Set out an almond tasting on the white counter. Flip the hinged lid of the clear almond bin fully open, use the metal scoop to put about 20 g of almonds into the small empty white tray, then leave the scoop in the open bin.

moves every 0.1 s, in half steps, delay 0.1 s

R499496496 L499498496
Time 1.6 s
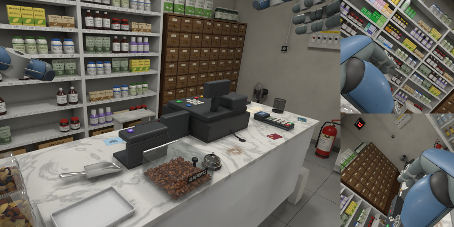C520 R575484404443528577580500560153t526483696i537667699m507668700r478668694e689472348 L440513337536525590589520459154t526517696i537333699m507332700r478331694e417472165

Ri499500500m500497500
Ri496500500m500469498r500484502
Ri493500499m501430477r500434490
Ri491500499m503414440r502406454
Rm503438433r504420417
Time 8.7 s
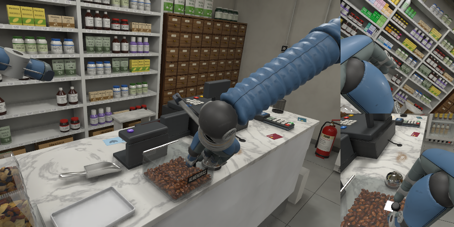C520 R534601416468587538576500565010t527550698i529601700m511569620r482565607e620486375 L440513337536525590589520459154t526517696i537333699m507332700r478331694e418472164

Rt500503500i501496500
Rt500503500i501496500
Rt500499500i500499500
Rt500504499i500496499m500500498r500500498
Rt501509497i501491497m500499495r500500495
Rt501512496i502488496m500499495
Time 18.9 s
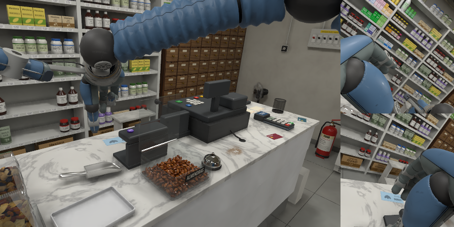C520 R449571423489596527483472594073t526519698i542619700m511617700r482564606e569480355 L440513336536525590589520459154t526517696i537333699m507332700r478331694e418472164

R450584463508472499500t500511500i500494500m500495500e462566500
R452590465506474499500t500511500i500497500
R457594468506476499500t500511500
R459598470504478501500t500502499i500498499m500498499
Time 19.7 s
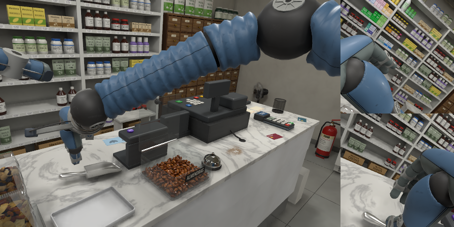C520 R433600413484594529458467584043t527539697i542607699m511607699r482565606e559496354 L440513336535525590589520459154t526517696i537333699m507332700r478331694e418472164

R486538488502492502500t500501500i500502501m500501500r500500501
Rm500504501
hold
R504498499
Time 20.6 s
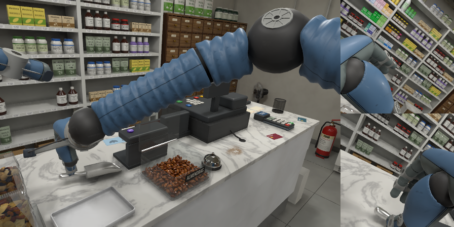C520 R430607411483594530454466582043t527541697i542609700m511610699r482565607e556502353 L440513336536525590589520459154t526517696i537333699m507332700r478331694e418472164

R504496501
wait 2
R499520508500498500500t500501500i500499500m500499500
R495542517500496500500t500506499i500497499m500497499r500500497
R490562526500494500500t500502500i500499500m500499500r500500499
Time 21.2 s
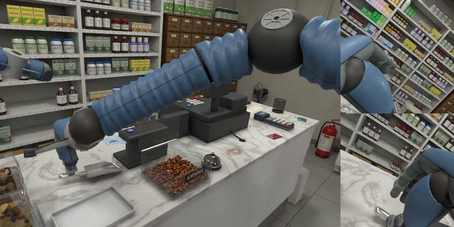C520 R429608412483594530453466582042t527541697i542609700m511610699r482565607e556503353 L440513336536525590589520459154t526517696i537333699m507332700r478331694e418472164

R488568528502492500500t500505499i500497499m500497499r500500497
R492560524t500499500i500501500m500500501r500500501
R495548519t500506499i500497499m500497499r500500498
R496538513t501511498i499494499m500494498r500500495
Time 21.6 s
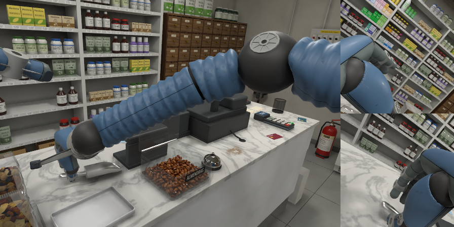C520 R427619416483594529450467580037t527545697i542607699m511607699r482565605e553512352 L440513337536525590589520459154t526517696i537333699m507332700r478331694e418472165

R498532511t500498501i500500501m500499500r500500502
R499522506t500498501i500501501m500499501r500500503
R500512502500500502500t499492502i501503501m500503502r500500505
hold
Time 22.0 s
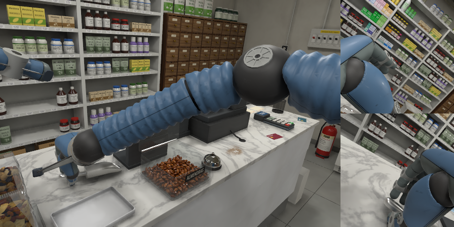C520 R426624418483594529450466580032t527547697i541606700m511605699r482565605e551517351 L440513336536525590589520459154t526517696i537333699m507332700r478331694e418472164

Rt500501501i500496500m500496500
Rt500503501i500495500m500495500
Ri500495500m500495500
Rt500504500i500495500m500495500
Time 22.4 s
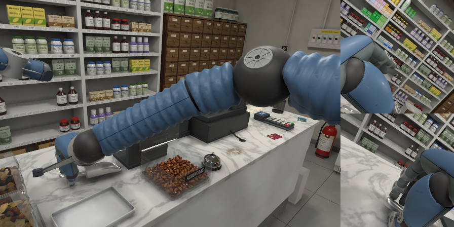C520 R426624418482594529450466580027t527548698i542602700m511602700r482564607e551518351 L440513336536525590589520459154t526517696i537333699m507332700r478331694e418472164

Rt500504500i500495500m500495500
Rt500504500i500495500m500495500
Rt499500500i500499500m500495500
Rt500499500m500495500
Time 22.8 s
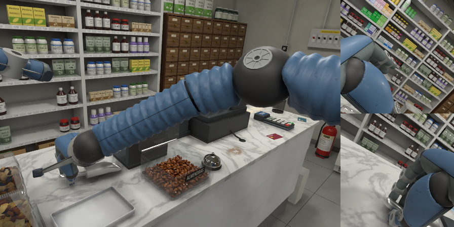C520 R426624418482594529450466580019t527552698i542598700m511596700r482564607e551518351 L440513336536525590589520459154t526517696i537333699m507332700r478331694e418472164

Rm500495500
Rt501510498i499494499m500496498r500500498
Rt502521494i498489497m499492496r500500495
Rt503529490i498486495m499489493
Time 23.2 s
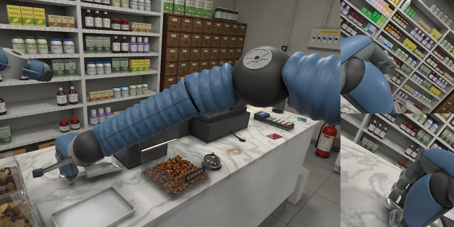C520 R426624418482594529450466580016t527552698i542597700m511593700r482565606e551518351 L440513336536525590589520459154t526517696i537333699m507332700r478331694e418472164

Rt502527491r500500495
Rt502527491i498485495m499488494r500500495
hold
Rr500501496
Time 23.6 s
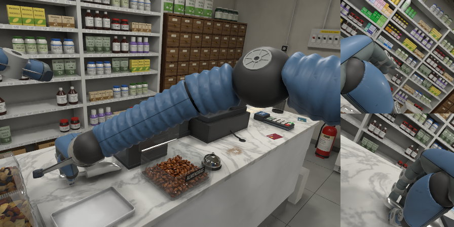C520 R426625418482594529450466580014t526555697i542596700m511593699r482565599e551518351 L440513337536525590589520459154t526517696i537333699m507332700r478331694e418472164

Rr500501496
hold
Rr500501496
hold
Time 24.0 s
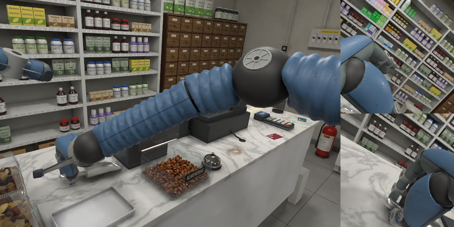C520 R426625418482594529450466580014t526554697i542596700m511593699r482566594e551518351 L440513336536525590589520459154t526517696i537333699m507332700r478331694e418472164

Rr500502497
R506494499
Rt503526491r499502498
hold
hold
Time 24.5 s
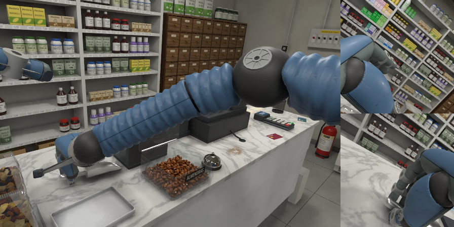C520 R426624418482594529450466580014t526554697i542596700m511593699r482568591e551518351 L440513336536525590589520459154t526517696i537333699m507332700r478331694e418472164

hold
R501472494e497508496
R500446490
R511418480496500503500
R528402469493500507500
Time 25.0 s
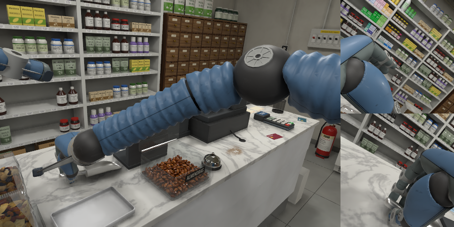C520 R426622418482594529450465580014t526555697i542596700m511593699r481569590e552517352 L440513337536525590589520459154t526517696i537333699m507332700r478331694e418472164

R550394458486500512500
R569388451482500515500
R582386444478500516500e606406554
R591386445476500516500
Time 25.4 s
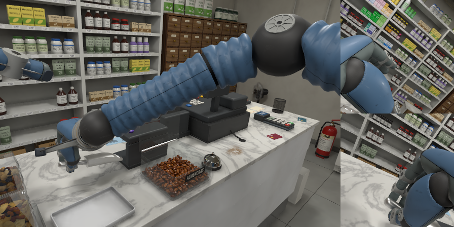C520 R430607412476594526453465581014t526555697i542596700m511593699r481569590e561502358 L440513336536525590589520459154t526517696i537333699m507332700r478331694e418472164

R595392450474498516500
R599396458475498518500
R605404473475498520500
R613410486473498522500e653470549
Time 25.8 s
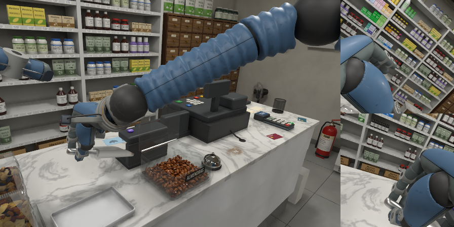C520 R443590404465592516456469584014t526555697i542596700m511593699r481569590e582488366 L440513336536525590589520459154t526517696i537333699m507332700r478331694e418472164

R622422505473498522500e666490549
R628430518473498524500
R635440533476498526500
R638448543476498530500
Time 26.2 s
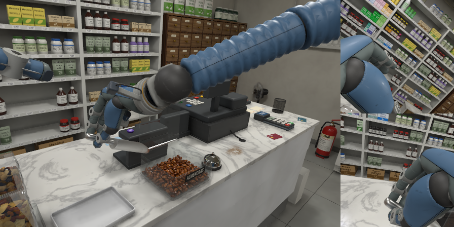C520 R460576402453588505460473588014t526555697i542596700m511593699r481569590e608484373 L440513336536525590589520459154t526517696i537333699m507332700r478331694e418472164

R633466548476498530500
R625484549478500530500e666574514
R604512544480500525500
R585538541481500523500
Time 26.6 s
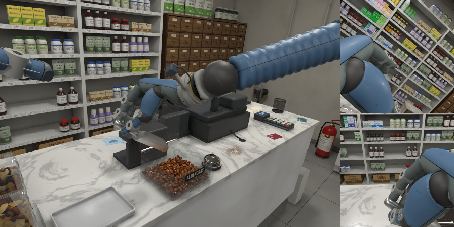C520 R479569408439579495463477590014t526555697i542596700m511593699r481569590e638491376 L440513337536525590589520459154t526517696i537333699m507332700r478331694e418472164

R566560534483500523500
R553570530485500521500
R538556520
hold
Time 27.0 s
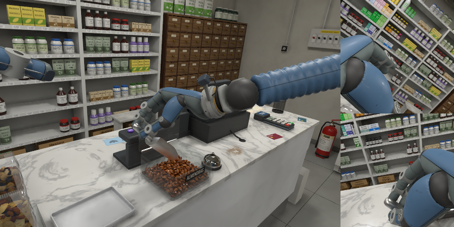C520 R490576413430570488466480592014t526555697i542596700m511593699r481569590e654505377 L440513337536525590589520459154t526517696i537333699m507332700r478331694e418472164

hold
hold
hold
hold
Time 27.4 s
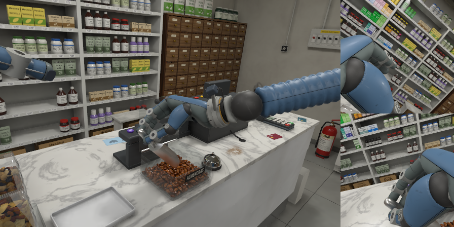C520 R493581415427567487466481592014t526555697i542596700m511593699r481569590e657511377 L440513337536525590589520459154t526517696i537333699m507332700r478331694e418472164

R502496498
R502496498
R499496496t504526492i497485495
R497496496
hold
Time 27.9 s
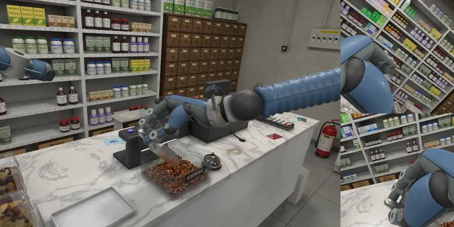C520 R493581415427567487466481592014t526555697i542596700m511593699r481569590e657510377 L440513337536525590589520459154t526517696i537333699m507332700r478331694e418472164

hold
R499496496
hold
hold
R506508499505512507500
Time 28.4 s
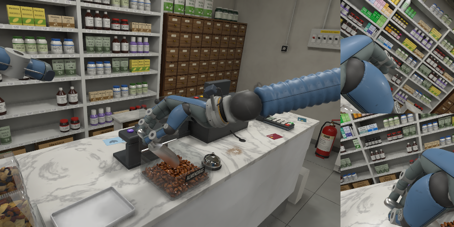C520 R492581415427567487466481592014t526555697i541596700m511593699r481569590e657510377 L440513337536525590589520459154t526517696i537333699m507332700r478331694e418472164

R510516500511522517500e497570505
R514526500516532524500
R514524500516534526500
R514524500514528522500
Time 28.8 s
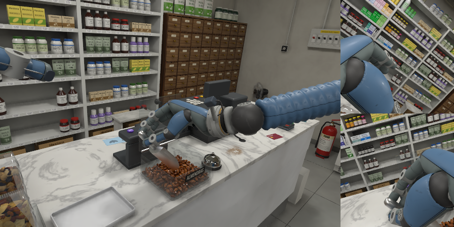C520 R493583416422563499479474594014t526555697i541596700m511593699r481569590e658517377 L440513337536525590589520459154t526517696i537333699m507332700r478331694e418472164

R512524500510520515500
R512526500507510507500
R511528502506504499500
R511530502507502493500
